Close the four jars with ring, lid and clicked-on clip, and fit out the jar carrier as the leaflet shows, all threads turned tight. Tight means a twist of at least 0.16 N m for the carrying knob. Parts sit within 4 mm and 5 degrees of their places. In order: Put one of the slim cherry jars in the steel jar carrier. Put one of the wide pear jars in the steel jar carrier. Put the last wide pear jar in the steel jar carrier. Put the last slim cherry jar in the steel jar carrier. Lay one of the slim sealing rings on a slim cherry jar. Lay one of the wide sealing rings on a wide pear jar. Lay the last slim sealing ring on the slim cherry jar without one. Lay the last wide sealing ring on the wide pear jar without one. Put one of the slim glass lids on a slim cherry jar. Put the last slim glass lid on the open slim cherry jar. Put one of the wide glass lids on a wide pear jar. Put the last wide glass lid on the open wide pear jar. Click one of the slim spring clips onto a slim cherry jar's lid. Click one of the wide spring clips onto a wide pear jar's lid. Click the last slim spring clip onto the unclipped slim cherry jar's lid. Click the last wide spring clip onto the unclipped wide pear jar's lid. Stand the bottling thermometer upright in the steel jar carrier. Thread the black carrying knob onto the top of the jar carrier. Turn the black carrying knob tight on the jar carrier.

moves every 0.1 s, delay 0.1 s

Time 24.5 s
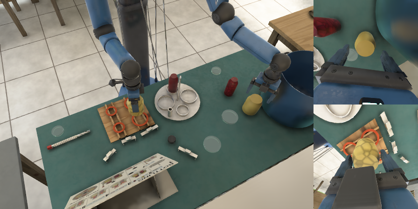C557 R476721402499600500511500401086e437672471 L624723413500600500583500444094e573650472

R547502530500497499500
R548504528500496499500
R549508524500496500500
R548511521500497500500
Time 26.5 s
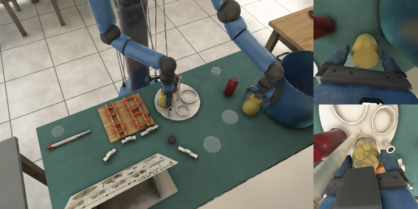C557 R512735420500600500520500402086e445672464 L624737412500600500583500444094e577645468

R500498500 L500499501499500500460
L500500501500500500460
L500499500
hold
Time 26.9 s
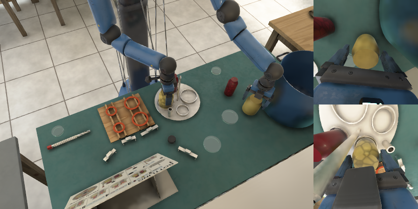C557 R512735420500600501520501402086e445672464 L624737413500600500583500444088e576646468

L500499500500500500490
L500499500500500500490
L500499500500500500490
hold
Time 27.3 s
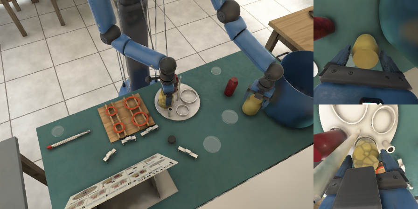C557 R512735420500600501520501402086e445672464 L624737413500600500583500444086e576645468

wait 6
R500499500
hold
hold
R500501501500500500510
hold
hold
R499501500
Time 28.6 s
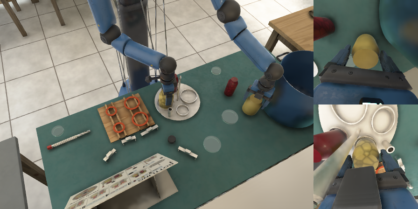C557 R512735420500600500520500402094e445672464 L624737413500600500583500444086e576645468

hold
hold
hold
R500491501 L500492500
R500481500 L499485500
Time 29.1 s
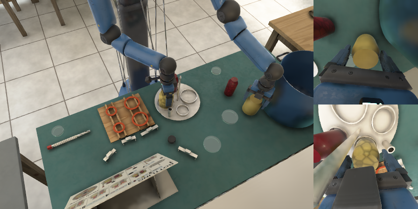C557 R512736420500600500520500402094e445672464 L624737413500600500583500444086e576645468

R499472500 L493479499500502499500
R497467500500501500460 L483476500500504499500
R485471495500505500460 L470478502500506500500
R472479489500510500460 L458481502500508500500
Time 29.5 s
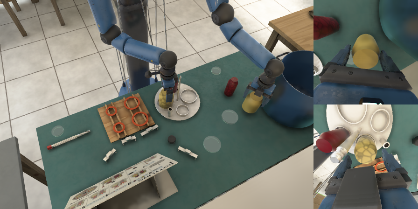C557 R512725420500600500519500402094e445672464 L620730412500600500581500442086e571652473

R462489483500513500500 L452486503500509500500
R457497479500514500460 L450488504500509500500
R455509476500516501462 L450492507500509501500
R455519475499517501500 L451495510500508501500
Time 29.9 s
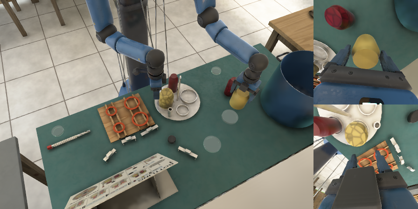C557 R496719413501600501501501400050e440672468 L600724414501600500573500432086e557662481

R457524475499517501500 L452497514500508500500
R459527476499517501500 L452497517500509500500
R459528475499517500500 L452495517500509500500
R458528475499518500500 L452494516500509500500
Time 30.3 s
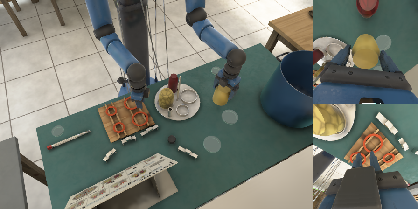C557 R478729402500600501475501403026e437672470 L579723420500600500564500423086e546668492

R459527474499518501500 L452497516500509501500
R462525476499516501500 L452502516500509501500
R471519481499512501500 L454508515500509500500
R481512487499508501500 L459511514500508500500
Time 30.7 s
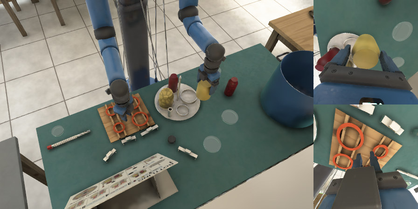C557 R460740391500600500451501413026e438672467 L558723427500600500552500415086e538671504

R491506494 L470510511500506501500
R497501499500502500500 L482507508
R500500500500501500500 L492503504500501500500
hold
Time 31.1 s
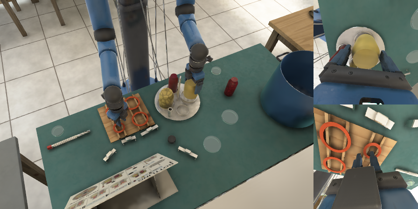C557 R455744387500600500444500417026e439672464 L544727431500600500545500410086e535672511

hold
hold
L499501499
L499505499500500501500
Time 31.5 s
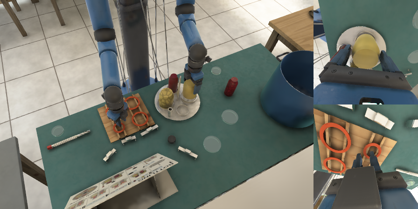C557 R455744387500600500444500417026e439672464 L544728432500600500544500410086e535672511

L499508500
L500510500
L500511500
L500509500
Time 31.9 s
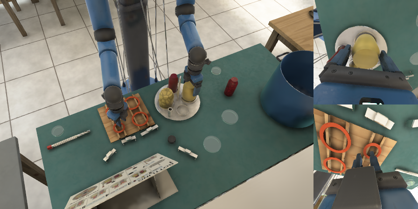C557 R455744387500600500444500417026e439672464 L544732431499600500544500410086e535672511

hold
hold
L499498501
hold
hold
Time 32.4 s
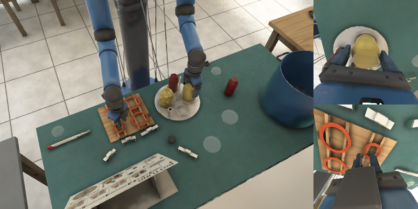C557 R455744387500600500444500417026e439672464 L543735431499600500544500410086e535672511

hold
L500500500500500500510
hold
hold
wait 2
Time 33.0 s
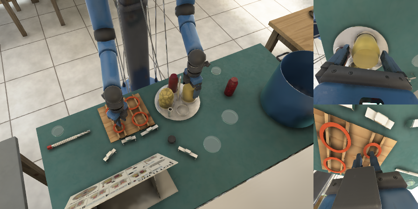C557 R455744387500600500444500417026e439672464 L543735431499600500544500410094e535672511

hold
L500491501
L500482501
L500473500
L502468500500500500484
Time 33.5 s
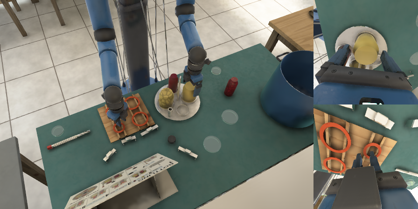C557 R455744387500600500444500417026e439672464 L543730431499600500544500410094e535672511

L514471501
L528479503
L541483504
L548485505
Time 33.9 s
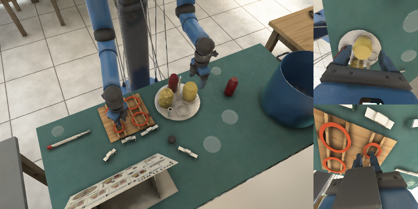C557 R455744387500600500444500417026e439672464 L552719432499600500544500410078e536672510

L551489506
L553494506
L553498506
L553501507
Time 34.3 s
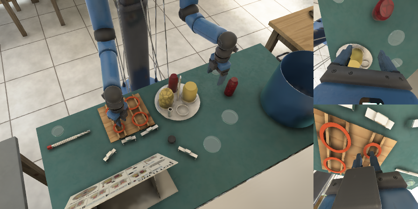C557 R455744387500600500444500417026e439672464 L575715435499600500544500410078e540671506

L552505508
L548508508
L536508506
L523506504
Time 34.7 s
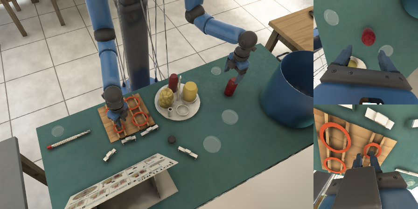C557 R455744387500600500444500417026e439672464 L596717438499600500544500410078e547670501

L511503503
hold
L499500500500500499500
hold
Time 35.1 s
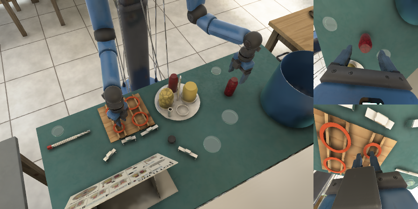C557 R455744387500600500444500417026e439672464 L600718439499600500544500410078e549669500

L500502500
L500508500
L499515500
L499523500
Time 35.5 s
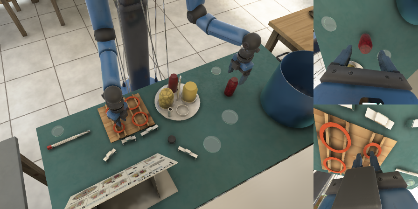C557 R455744387500600500444500417026e439672464 L600721439500600500544500410078e549669500

L499529500
L499524500
L500514500
L500506500
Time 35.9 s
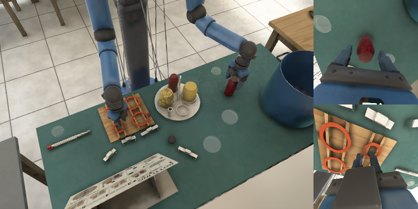C557 R455744387500600500444500417026e439672464 L600731439500600500544500410078e549669500

L500502501
hold
L500499500500500500460
L500499500500500500460
L500500500500500500460
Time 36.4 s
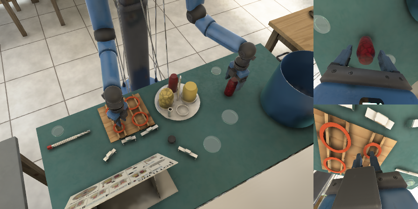C557 R455744387500600500444500417026e439672464 L600733439500600500544500410078e548670501

L500500500
L500499500500500500460
L500499500500500500460
L500499500500500500490
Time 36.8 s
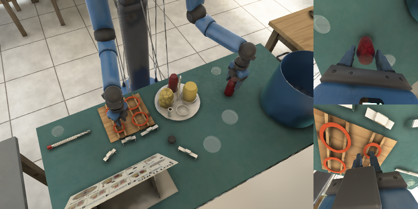C557 R455744387500600500444500417026e439672464 L600733439500600500544500410061e548670501

L500499500500500499490
L500499500500500499490
L500499500500500500500
hold
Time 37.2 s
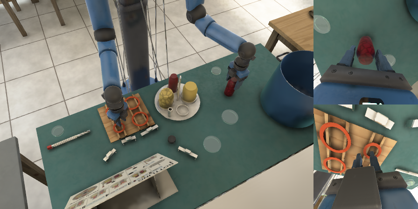C557 R455744387500600500444500417026e439672464 L600733439500600500544500410060e548670501

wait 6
L500499499
hold
hold
hold
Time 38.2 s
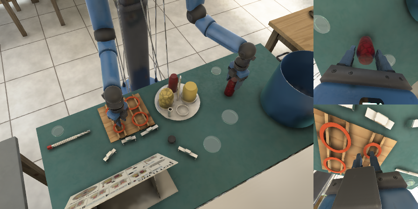C557 R455744387500600500444500417026e439672464 L600733439500600500544500410060e549669500

L500491500
L498485498
L488483491
L476483482
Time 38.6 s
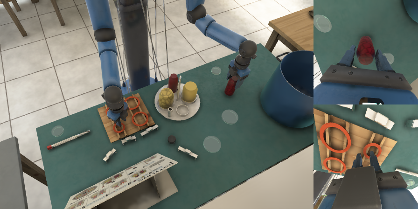C557 R455744387500600500444500417026e439672464 L599729438500600500544500410060e548670500

L467483475
L462485471
L460487469
L459489469
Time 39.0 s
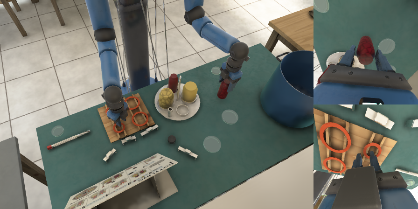C557 R455744387500600500444500417026e439672464 L584722427501600500544500410060e546669497

L458491469
L458493469
L456493472
L455493475
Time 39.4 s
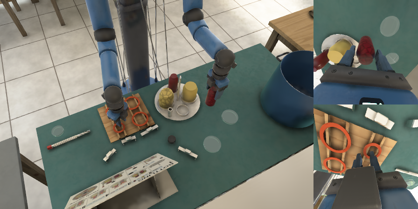C557 R455744387500600500444500417026e439672464 L566719413500600500544500410060e543668490

L454495481
L453498487
L455505496
L459510504
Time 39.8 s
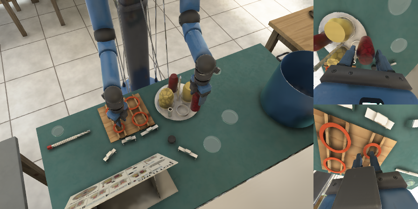C557 R455744387500600500444500417026e439672464 L545719405501600500544500410060e538666485

L470510508
L482507507
L492503504
hold
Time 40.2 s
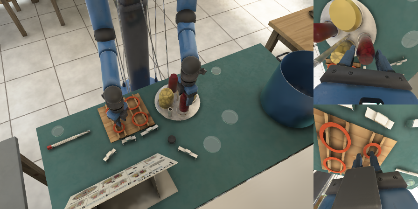C557 R455744387500600500444500417026e439672464 L533723408500600500544500410060e534667487

L500499500
hold
hold
hold
R500506501 L500502501
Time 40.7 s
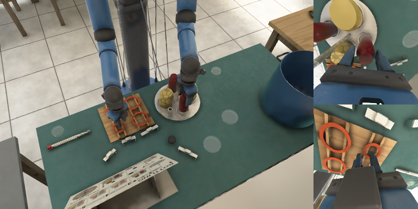C557 R455744387500600500444500417026e439672464 L533723408500600500544500410060e534667488

R500512501 L500506501
R500513500 L499510501
R500511500500500500474 L499512500
R500506501 L500511500
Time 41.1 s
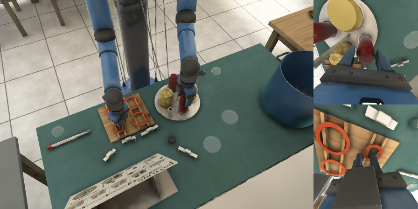C557 R455748387500600500444500417026e439672463 L533726408500600500544500410060e534667488

R500502501 L500509500
L500505501
hold
hold
